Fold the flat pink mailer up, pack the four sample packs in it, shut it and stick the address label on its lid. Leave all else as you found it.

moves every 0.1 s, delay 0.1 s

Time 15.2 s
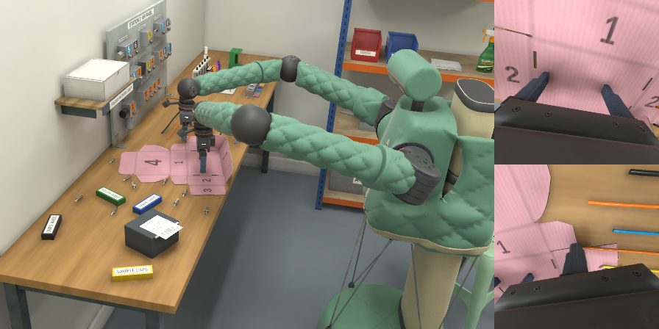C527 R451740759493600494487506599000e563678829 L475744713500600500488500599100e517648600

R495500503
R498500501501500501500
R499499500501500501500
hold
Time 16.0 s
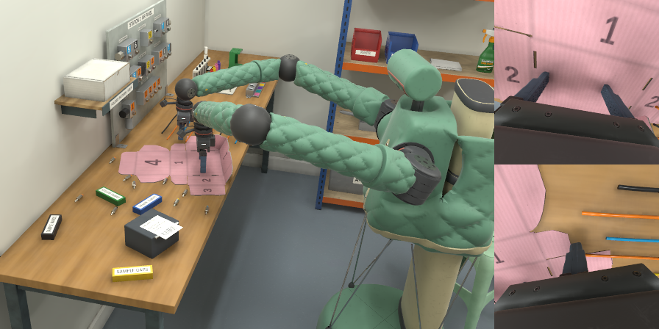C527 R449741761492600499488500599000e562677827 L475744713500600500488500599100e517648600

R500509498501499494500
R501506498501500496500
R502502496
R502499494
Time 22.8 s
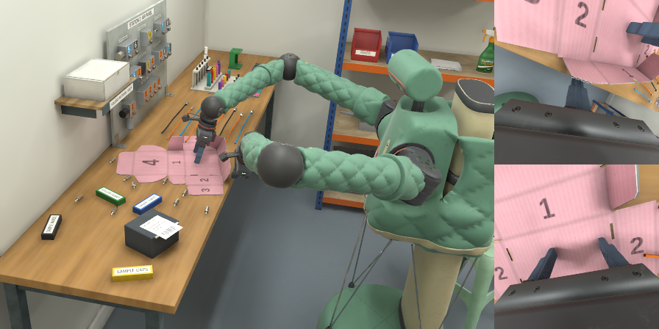C527 R467743728474597497488500599079e561675826 L505741690474584547494450587000e535651547

hold
hold
L487496490
L473493482500500498500e506503490
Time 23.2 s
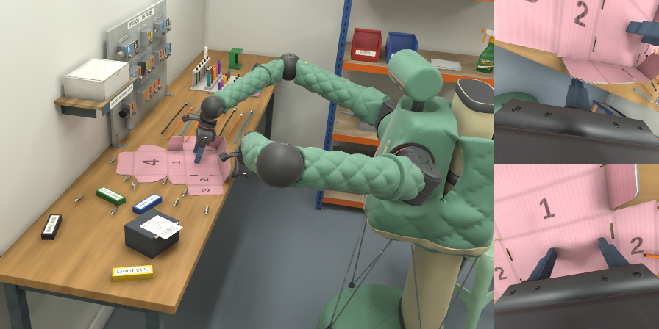C527 R467743728474597497488500599079e561675826 L505741690474584547494450587000e534651547

L470492487501501495500e502504496
L471491499501502493500e495507503
R500508501 L472492512501503491500e486510515
L474492521501502491500
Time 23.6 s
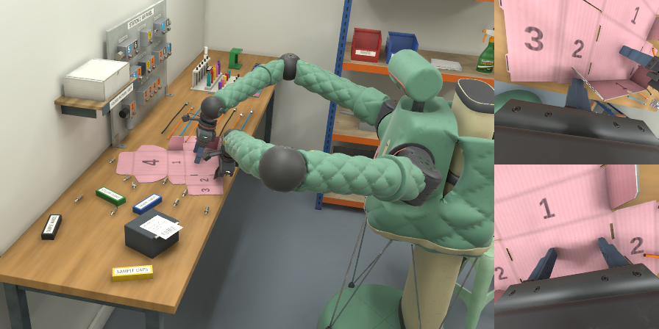C527 R467743728474597497488500599079e561675827 L491738686482586548492450586000e536652544

L483497525501501493500
L490501528501501495500
L498505527501501497500
L504508526e486505525
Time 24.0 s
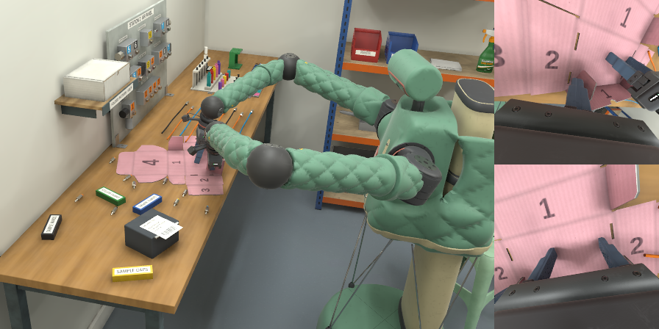C527 R467743728474597497488500599079e561675826 L485737698493587549489450586000e529656554

L510509521500500500500e489501523
L514507517
L511505510
L506502504
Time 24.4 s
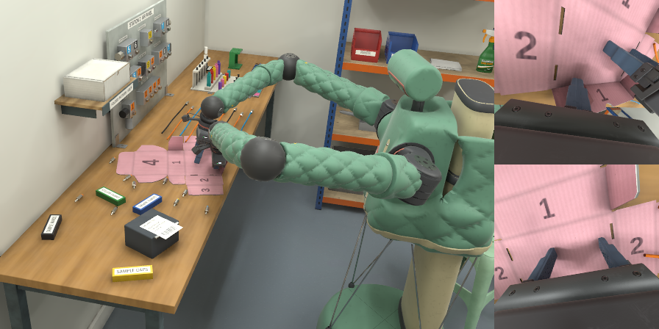C527 R467743728474597497488500599079e561675826 L489741706493587549489450586000e525655562

hold
L500499498
L489493489
L477487479499500499500
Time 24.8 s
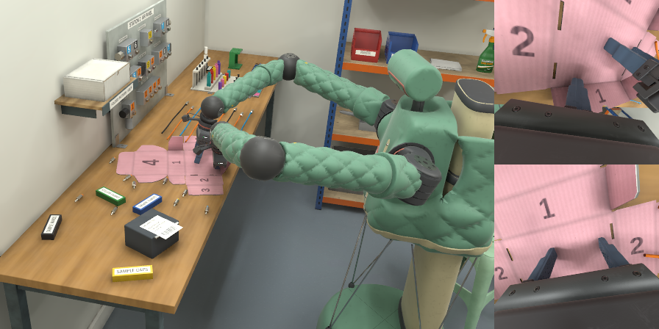C527 R467743728474597497488500599079e561675826 L489741706493587549489450586000e525655563

L473489472494500499500e502503494
L472494469489500499500e501495501
L473497469486500499500e498492510
L474501468484500500500e497491513
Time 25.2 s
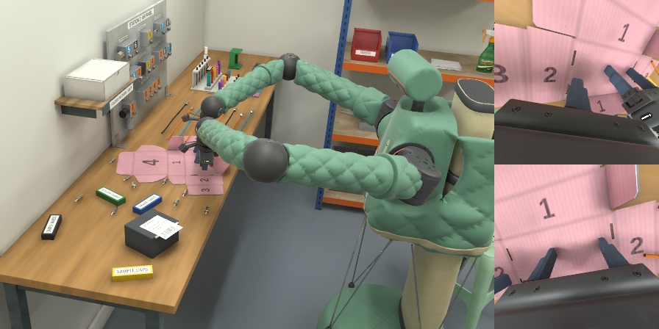C527 R467743728474597497488500599079e561675827 L476738694494592540488460591000e526655559

L475502470483499501500e496489517
L476504471483499501500e495490519
L477503473484499501500e494492521
L479503474485499501500e494493520
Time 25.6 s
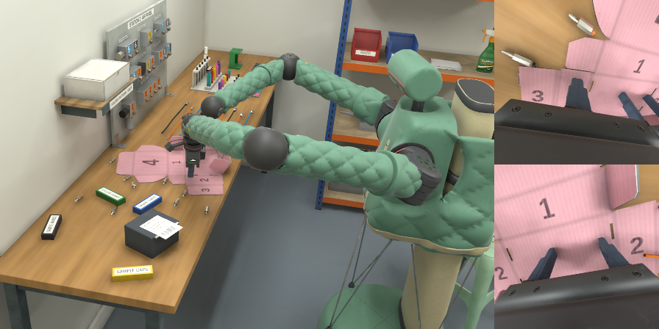C527 R467743728474597497488500599079e561675827 L465739681493598516488483598000e526649564

L484502481488500501500
L490501487492500501500
L495500492495500501500
L496499495497500501500
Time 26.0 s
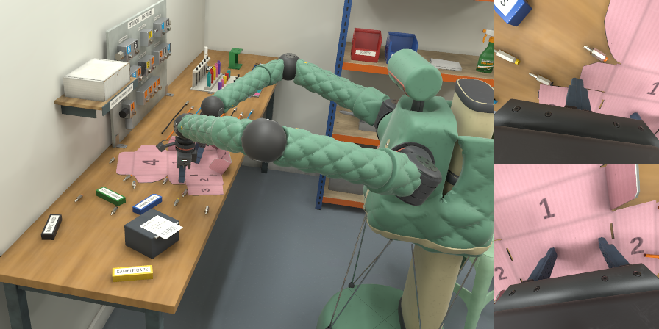C527 R467743728474597497488500599079e561675826 L458741674492600501487498599000e525646570

L498499498
L500499499
L500499499
hold
hold
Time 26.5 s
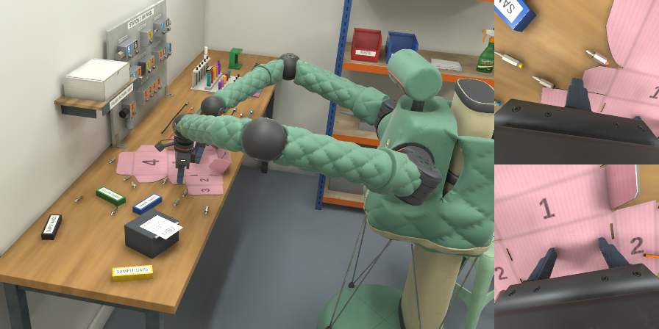C527 R467743728474597497488500599079e561675827 L457741673492600499487500599000e525645571

hold
L502504500500499496500
L502509500501499493500
L501510500501500494500
L501507500500500497500
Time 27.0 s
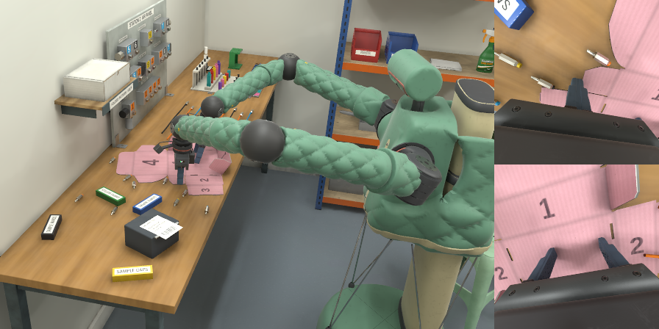C527 R467743728474597497488500599079e561675826 L458743673497600500487500599000e524648571

L500502503500500499500
L500499505
L500496505
L501492504500500501500
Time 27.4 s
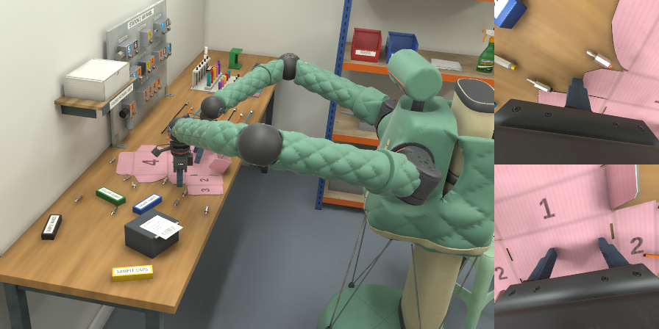C527 R467743728474597497488500599079e561675827 L457744673500600499487501599000e523650572

R500508500500499500500 L501488504500500508500e502490505
L501487505499500515500e506482504
L501486507501500518500e507483500
L501487508504501518500e507488495
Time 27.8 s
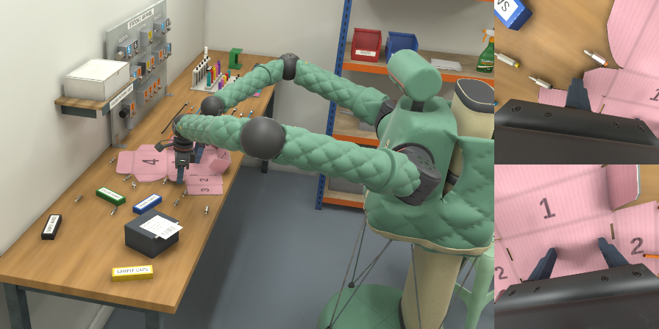C527 R467743728474597497488500599079e561675827 L457741674489599498486501599000e525644573

L500487509511501513500e506500485
L500487511516502506500e504513477
L499487514519503499500e500523477
L499489517519503495500
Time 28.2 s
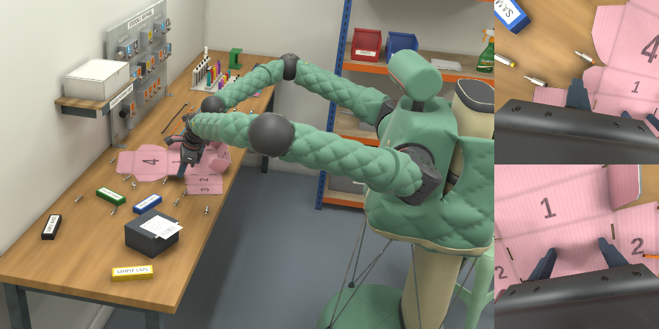C527 R467743728474597497488500599079e561675827 L457735677470595511488485598000e529641565

L498494520518503494500
L497497522519504494500
L497502524518504494500
L497506526516503493500e487539503
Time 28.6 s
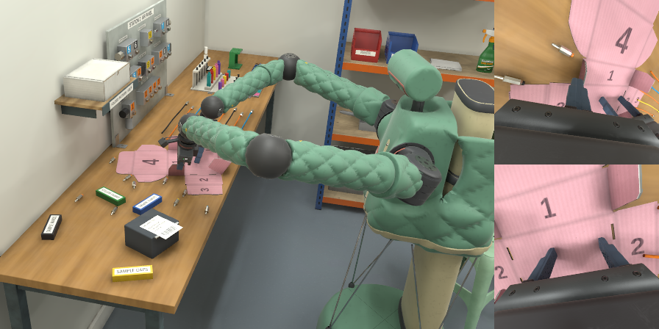C527 R467743728474597497488500599079e561675827 L456733686480590538491460591000e528653558

L497511527514502493500e486538508
L497514525512502494500e486537511
L498514519
L499512514502501500500
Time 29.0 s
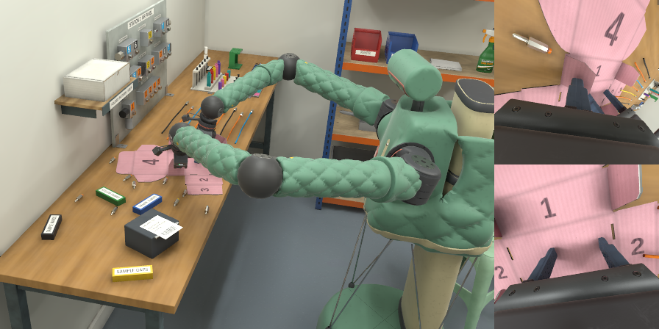C527 R467743728474597497488500599079e561675827 L454737697491582557489443581000e523667559

L500510510
L500509505
hold
L501501500
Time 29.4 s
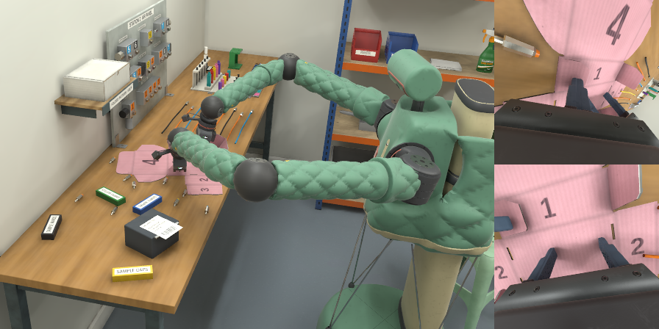C527 R467743728474597497488500599079e561675827 L454742701492581558490441580000e521671562

L501492494500499503500
L502480486498498506500
L504469475494497508500e512468490
L505466470489496508514
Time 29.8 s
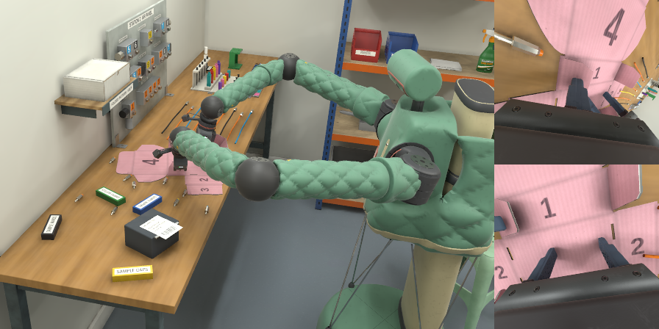C527 R467743728474597497488500599079e561675827 L454738698488581557491442581000e523668559

L501473479485497505500
L495481490483498501525
L492486496481498499500
L492490499481498498506
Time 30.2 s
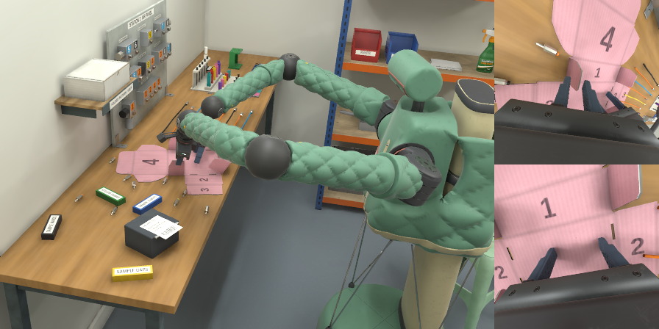C527 R467743728474596497488500599079e561675827 L454727689479589540492458590025e527650560

L493498500481498499500e490480545
L494505501481498499503
L494511501482498498500
L493516501485498496492
